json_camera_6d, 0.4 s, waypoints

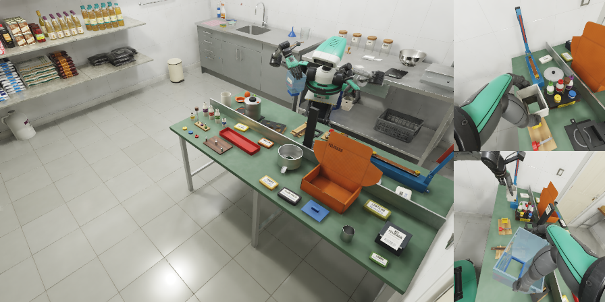R 515 -570 1973, 31 68 67, 29 60 -74, 96, tips 16 -20 119, 21 112 121, 4 111 124, -13 110 120, -28 105 102. L 820 -340 1801, -25 91 33, -75 -40 53, 60, tips 15 -8 124, 24 -84 125, 6 -84 125, -10 -43 56, -22 -42 51. Base. Camera 2076, -3 -77 -63
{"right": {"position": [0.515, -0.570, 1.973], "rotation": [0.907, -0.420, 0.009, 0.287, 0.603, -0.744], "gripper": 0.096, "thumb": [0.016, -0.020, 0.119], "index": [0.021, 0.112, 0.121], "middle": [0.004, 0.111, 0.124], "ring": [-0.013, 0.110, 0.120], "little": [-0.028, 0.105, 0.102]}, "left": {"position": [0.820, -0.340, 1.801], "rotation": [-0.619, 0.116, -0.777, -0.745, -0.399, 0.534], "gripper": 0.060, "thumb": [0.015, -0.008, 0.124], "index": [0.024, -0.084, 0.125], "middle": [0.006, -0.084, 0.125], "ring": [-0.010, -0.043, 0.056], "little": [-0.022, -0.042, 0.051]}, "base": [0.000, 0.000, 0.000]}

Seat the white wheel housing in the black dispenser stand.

{"right": {"position": [0.515, -0.572, 1.973], "rotation": [0.908, -0.420, 0.010, 0.287, 0.603, -0.744], "gripper": 0.096, "thumb": [0.013, -0.009, 0.121], "index": [0.021, 0.103, 0.124], "middle": [0.004, 0.102, 0.125], "ring": [-0.012, 0.105, 0.122], "little": [-0.028, 0.104, 0.102]}, "left": {"position": [0.820, -0.341, 1.801], "rotation": [-0.619, 0.116, -0.777, -0.745, -0.399, 0.535], "gripper": 0.046, "thumb": [0.017, -0.033, 0.121], "index": [0.023, -0.071, 0.124], "middle": [0.005, -0.072, 0.123], "ring": [-0.010, -0.043, 0.056], "little": [-0.022, -0.042, 0.051]}, "base": [0.000, 0.000, 0.000]}
